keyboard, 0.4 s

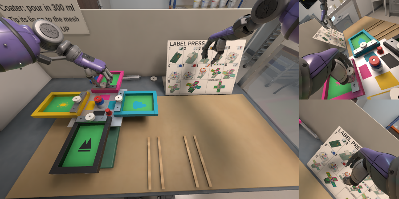R 281 234 453, 0 100 0, -30 0 96, 39, tips 15 20 124, 24 73 125, 6 74 125, -10 40 66. L -221 309 359, -1 100 -1, -99 -1 -15, 28, tips 16 -26 124, 24 -69 125, 6 -69 125, -10 -43 56. Base. Head -3 50. Camera 463, 0 76 65, 100 0 0

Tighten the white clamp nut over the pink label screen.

L> q36 thumb 0 2 0 index 0 1 0 ring 0 1 3
